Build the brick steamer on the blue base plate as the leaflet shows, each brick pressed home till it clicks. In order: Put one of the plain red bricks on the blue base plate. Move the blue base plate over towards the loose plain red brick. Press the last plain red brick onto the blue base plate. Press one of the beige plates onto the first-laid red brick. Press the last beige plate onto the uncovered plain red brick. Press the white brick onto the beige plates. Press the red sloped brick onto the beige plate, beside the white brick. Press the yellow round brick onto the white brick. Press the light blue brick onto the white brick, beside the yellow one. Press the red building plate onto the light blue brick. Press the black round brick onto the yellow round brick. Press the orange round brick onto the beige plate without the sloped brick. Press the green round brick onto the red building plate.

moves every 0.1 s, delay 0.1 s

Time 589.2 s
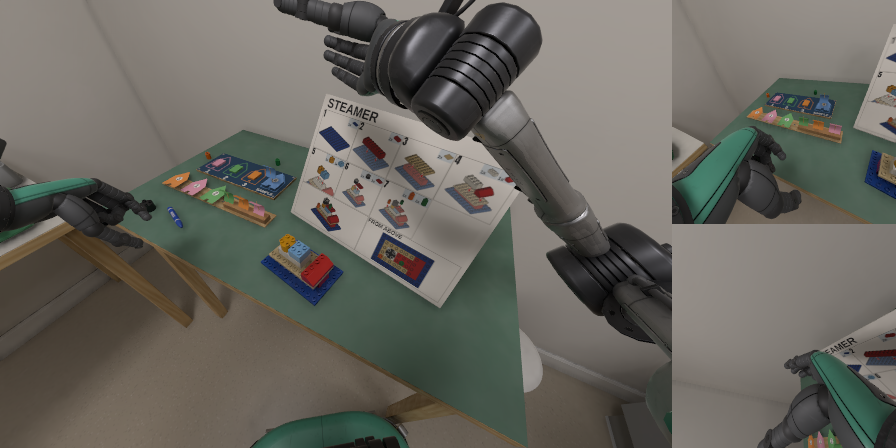C546 R495507344413485547542527587096t515488623i521606624m504606625r487607622l472604602e591560290 L421570316543589514530500405029t515484625i515422625m506457574r490459566l479461559e376514207 E492534

R491504497495493503500e503496500
R489506495493492504500e504495500
R487507494491490505500e504495500
R485507493489489506500e504494500
R484508491487488508500e505493500
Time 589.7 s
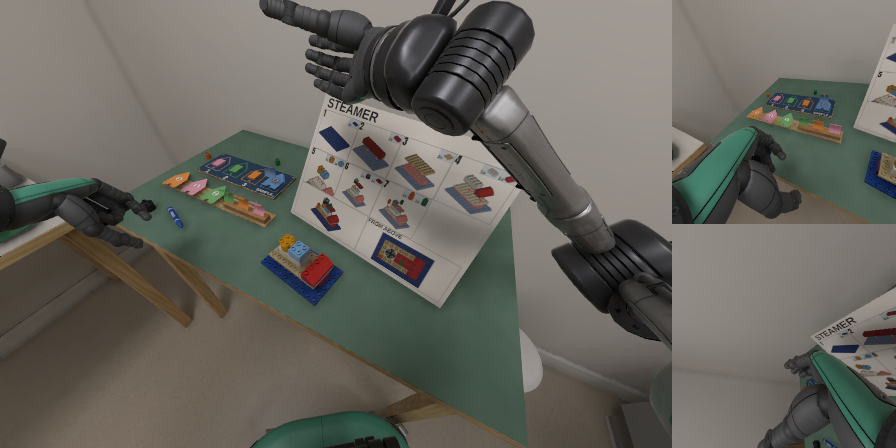C546 R489509342408484537528540587096t515488623i521606624m504606625r487607622l472604602e592558290 L421570316543589514530500405029t515484625i515422625m506457574r490459566l479461559e376514207 E492534

R484506489485487509500e506492500
R485505488483486510500e506492500
R486504487480485512500e506491499
R488502487478486514500e507491499
R490498486476486515500e507489499
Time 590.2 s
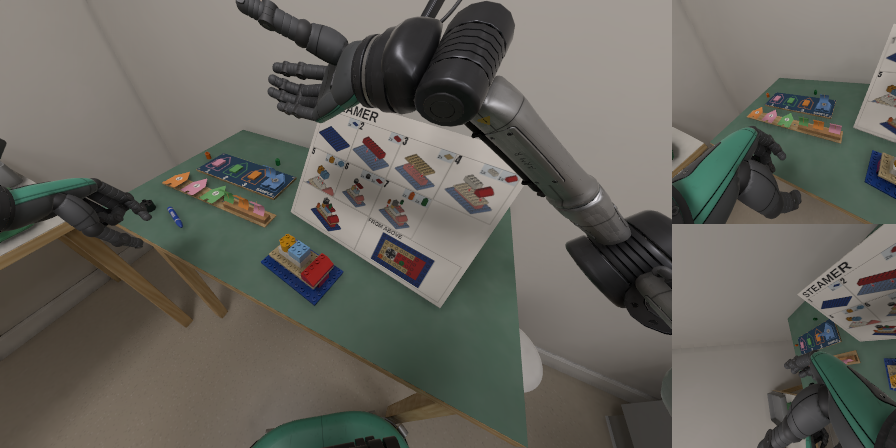C546 R481512336405475519498566575096t515488623i521606624m504606625r487607622l472604602e594554290 L421570316543589514530500405029t515484625i515422625m506457574r490459566l479461559e376514207 E492534

R491495487473487516500e507489499
R494490489471488518500e507488498
R498486492469489520500e508488497
R502482497467490522500e509489497
R505478502465492523500e508489497
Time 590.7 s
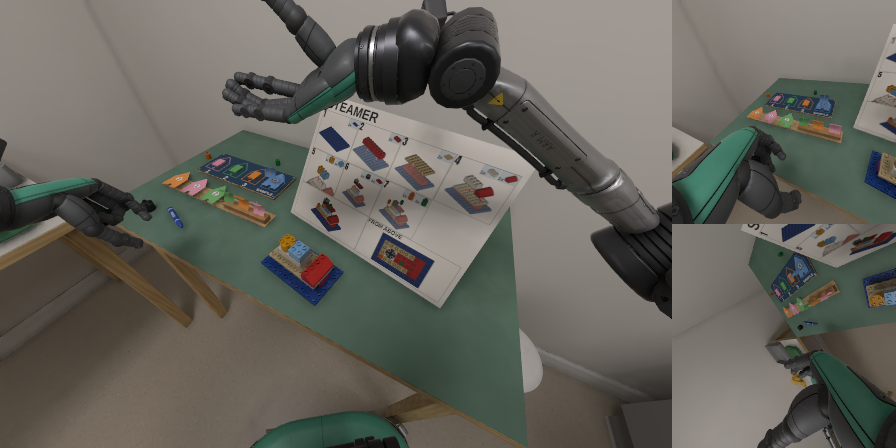C546 R477508330414453517459586529096t515488623i521606624m504606625r487607622l472604602e598548289 L421570316543589514530500405029t515484625i515422625m506457574r490459566l479461559e376514207 E492534

R509476507464493524500e508488496
R513474513463495525500e508488496
R518474520461497526500e509490495
R522474526460498527500e508490495
R527476532460500528500e508490494 L500499500
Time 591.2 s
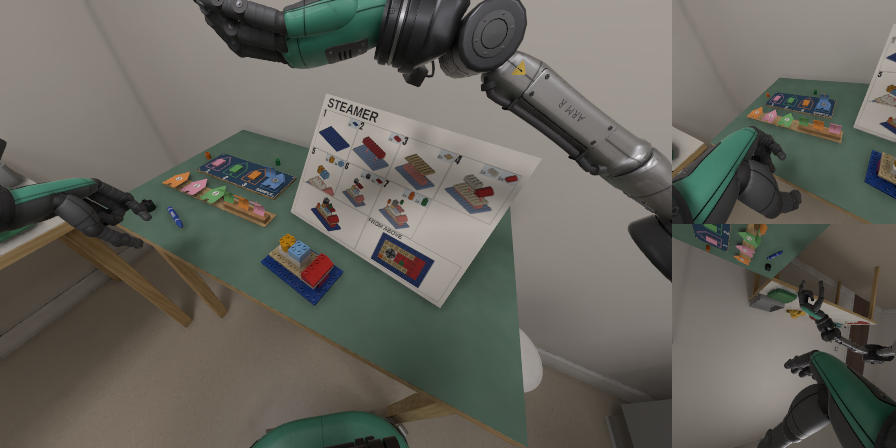C546 R484494336437438547423556471096t515488623i521606624m504606625r487607622l472604602e603542287 L421570316543589514530500405029t515484625i515422625m506457574r490459566l479461559e376514207 E492534

R531481536460502528500e508491494
R535485540460504528500
R537491542461505529500
R540496542461506529500e507492494
R542503541462507529500e508493493
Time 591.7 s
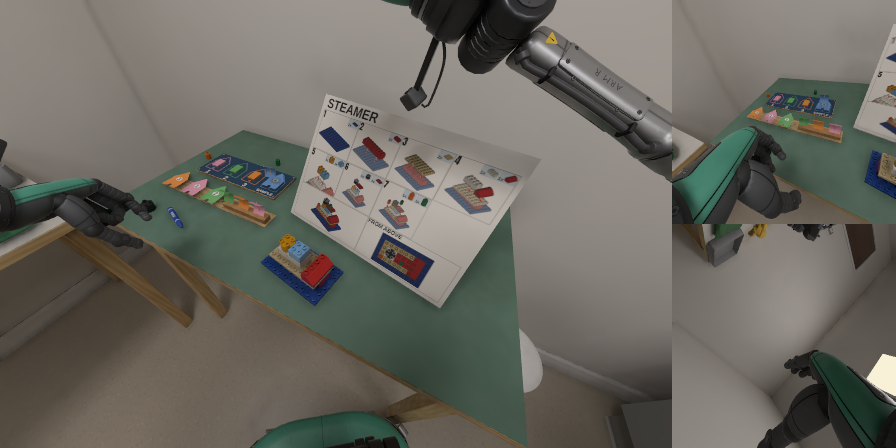C546 R503486358468464588411480460096t515488623i521606624m504606625r487607622l472604602e607536284 L421570316543589514530500405029t515484625i515422625m506457574r490459566l479461559e376514207 E492534

R543508539463508528500e507492493
R543513535464508528500e507493493
R542518530466509527500e506492493
R540523525467510526500
R537522520469509525500
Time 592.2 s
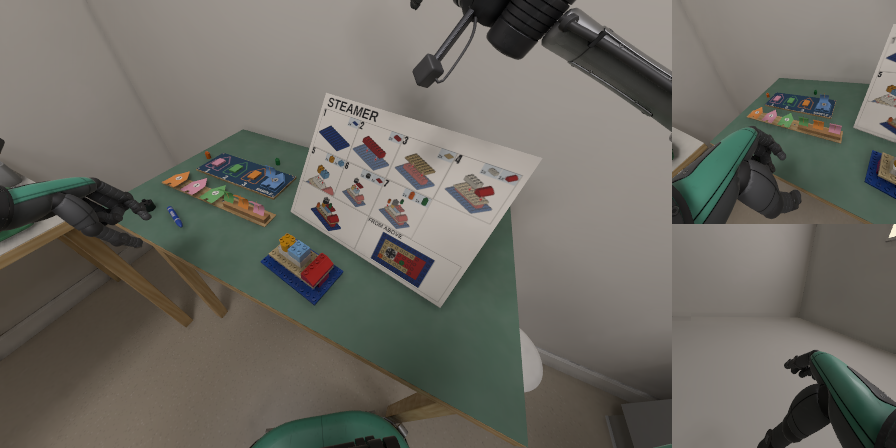C546 R527493378487518597436424505096t515488623i521606624m504606625r487607622l472604602e611532280 L421570315543589514530500405029t515484625i515422625m506457574r490459566l479461559e376514207 E492534

R534526515470509523500
R531525510472509521500e505495494
R527525506475509520500e504494495
R523524503477508518500e504496495
R520521500479507516500e504495494
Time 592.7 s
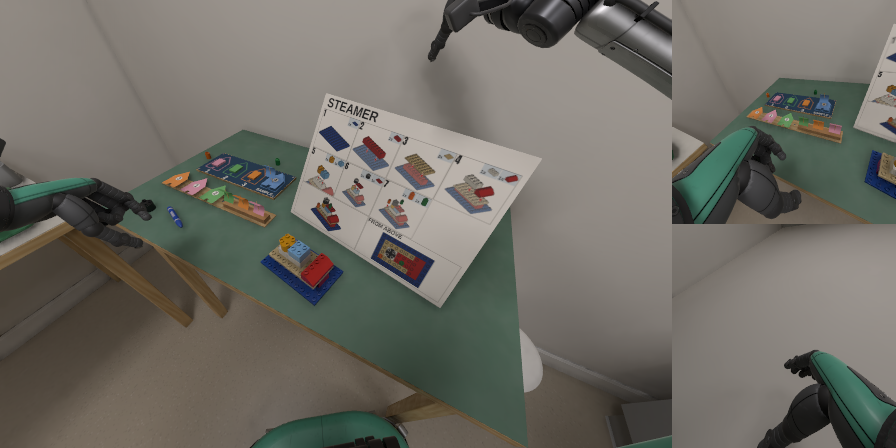C547 R544508385484560578476421556096t515488623i521606624m504606625r487607622l472604602e614529276 L421570315543589514530500405029t515484625i515422625m506457574r490459566l479461559e376514207 E492534

R517518498481506515500e504495494
R514516496483506513500
R511516496485505510500
R508510496488504508500
R506508497491503507500
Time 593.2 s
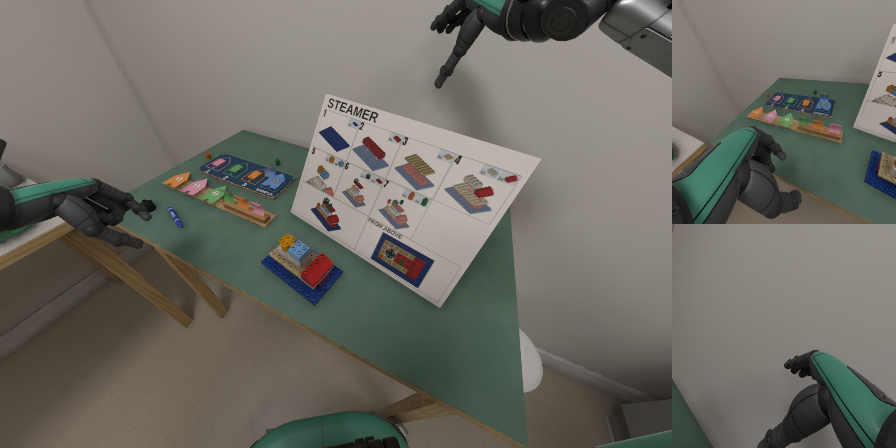C546 R552519383473578557503442581096t515488623i521606624m504606625r487607622l472604602e615528274 L421570316543589514530500405029t515484625i515422625m506457574r490459566l479461559e376514207 E492534

R504506497494502505500
R503504498496501503500
R501501499498501501500
hold
hold
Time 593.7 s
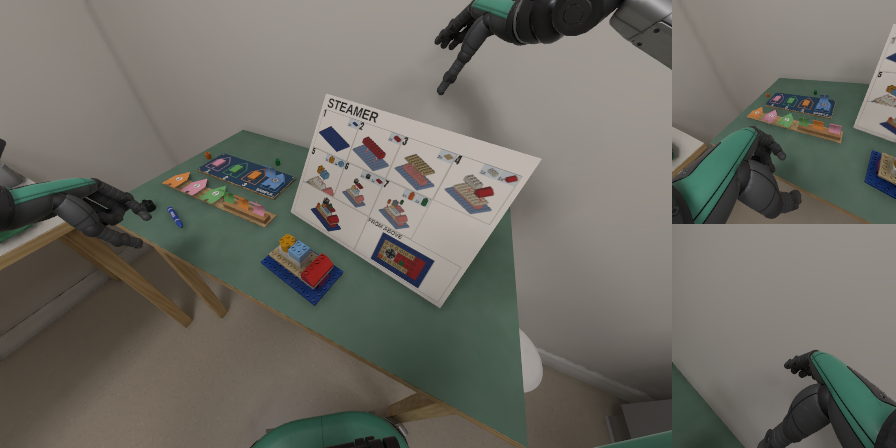C546 R554523381468581549510451587096t515488623i521606624m504606625r487607622l472604602e616528274 L421570316543589514530500405029t515484625i515422625m506457574r490459566l479461559e376514207 E492534

R500500499
hold
Rm500497500
Ri498500500m500480498r500487501l500497502
Ri496500500m500453483r500460494l502476507
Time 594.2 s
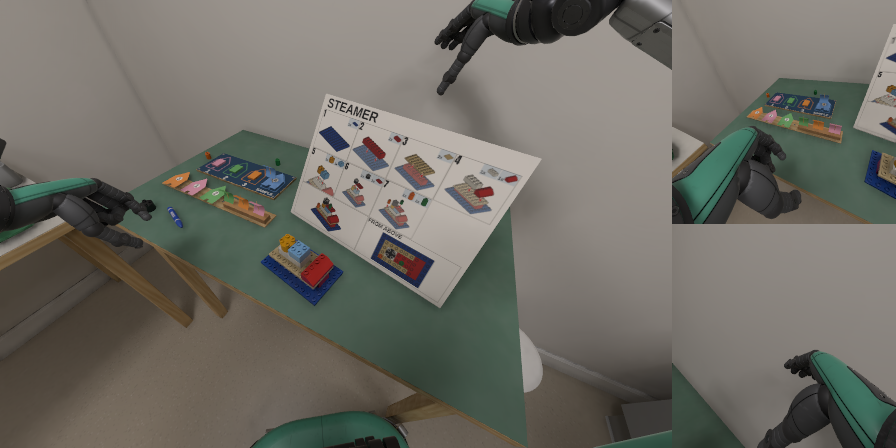C546 R554523381468581550510451587096t515488623i521606624m504604625r487606622l472604602e616528274 L421570316543589514530500405029t515484625i515422625m506457574r490459566l479461559e376514207 E492534

Ri495500500m502445459r502439468l506444494
Rm503461454r503450451l507440465
Ri498500500m502485468r502476457l504463454
Rr501495479l501491465
Rm500500496
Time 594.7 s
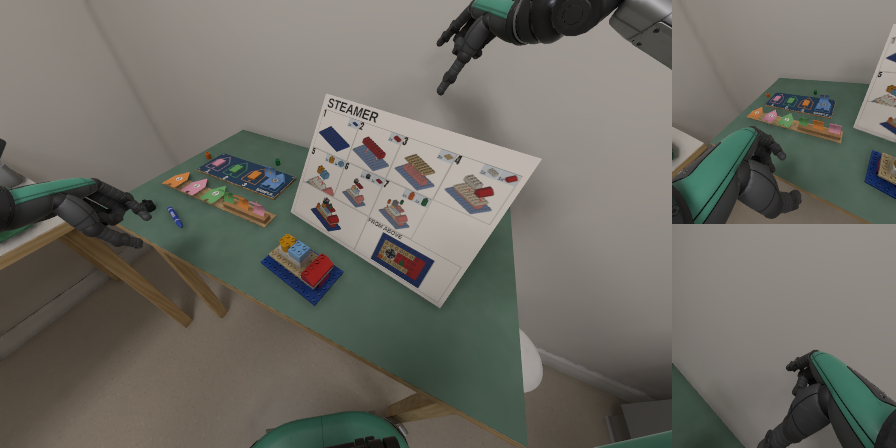C546 R554523381468581550510451587071t515488623i516605624m506544576r490540573l478538568e616528273 L421570316543589514530500405029t515484625i515422625m506457574r490459566l479461559e376514207 E492534

Rt500501500i500499500r500501494l501501495
R501505501499499500500t500506501i500493501r500501495
R502514502498497500500t500511501i500489501e502499497
R504522503497496500500t500514500i500486498
R506526504496495499500t500513495i500486491
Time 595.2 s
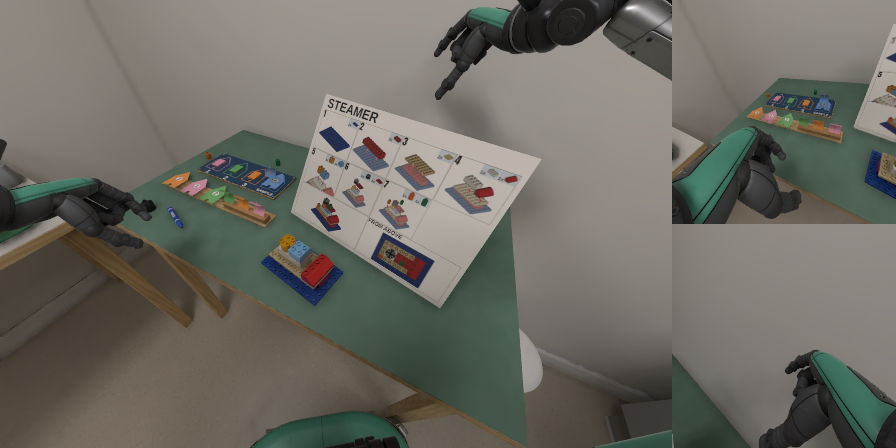C546 R555527382467582547508453588058t515496624i516596625m506544574r490540566l479539560e616528273 L421570316543589514530500405029t515484625i515422625m506457574r490459566l479461559e376514207 E492534

R506531504495494499500t500512489i500486484
R506534504494493500500t500512484i500489486
R507537505493492500500t501510487i500497492
R507539506492491500500t500505492i500497497
R507541506492490500500t500503497i500498499
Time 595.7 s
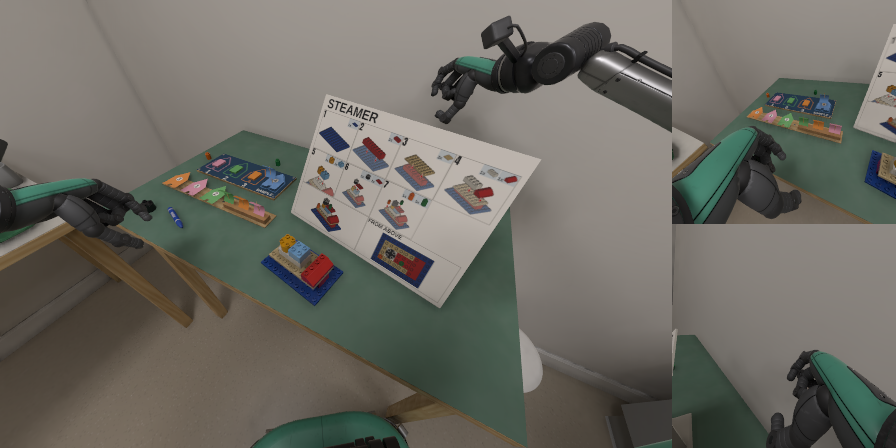C546 R558545384463587533496463593030t516516608i516578608m506544574r490540566l479539560e617531272 L421570316543589514530500405029t515484625i515422625m506457574r490459566l479461559e376514207 E492534

R507542506491489499500t500503499i501495499r500500499
R507542506490489499500t500501500i500499500
R506543505490490499500
R505543504491491498500e488509513
R504542503492492497500e487508514
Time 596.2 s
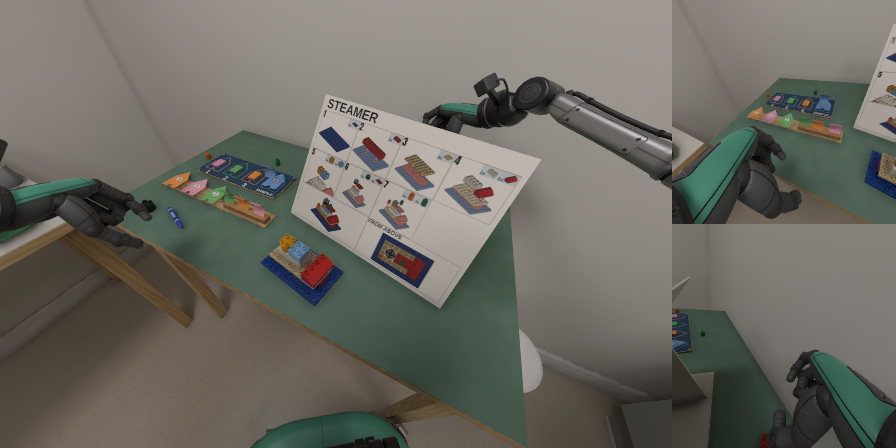C546 R561568386459591510477479595026t516519606i516575607m506544574r490540566l479539560e612537278 L421570316543589514530500405029t515484625i515422625m506457574r490459566l479461559e376514207 E492534

R504539502493494496500
R503539501493495496500
R502535501493497496500
R501532500494498496500
R501527499495498497500
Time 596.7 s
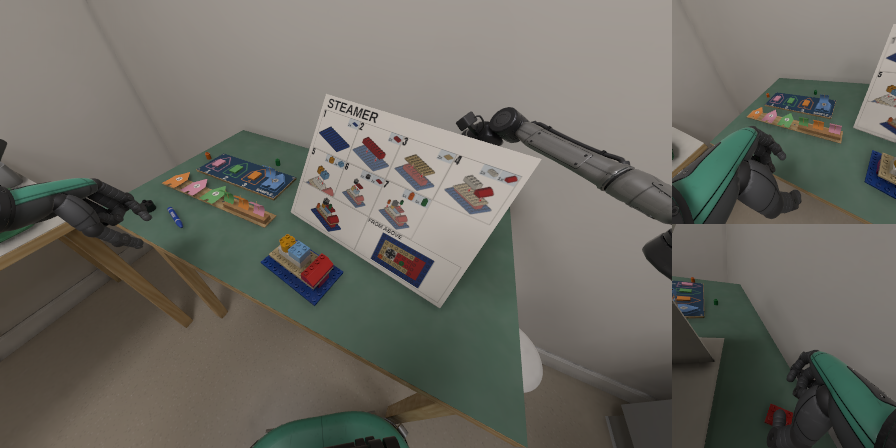C546 R563589386465593493467494594026t516519606i516575607m506544574r490540566l479539560e605542285 L421570316543589514530500405029t515484625i515422625m506457574r490459566l479461559e376514207 E492534

R501523499496498497500
R500514500
R500506500
hold
hold
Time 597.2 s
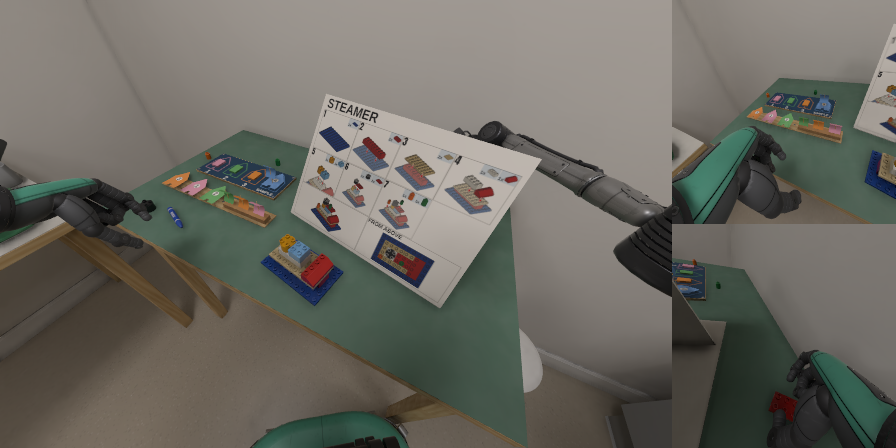C546 R563597386468594488465500594026t516519606i516575607m506544574r490540566l479539560e601545287 L421570316543589514530500405029t515484625i515422625m506457574r490459566l479461559e376514207 E492534

R501510501
R501520503499500500500
R501521503
R500516502
R500511500
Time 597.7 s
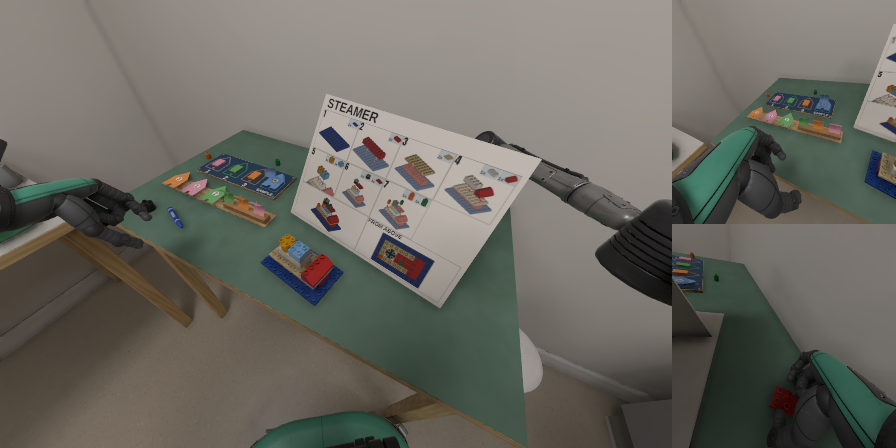C546 R564604387468594487465501594026t516519606i516575607m506544574r490540566l479539560e599548289 L421570316543589514530500405029t515484625i515422625m506457574r490459566l479461559e376514207 E492534

R500508500e499500501
hold
R500501500
hold
hold
Rt500502500i500497500
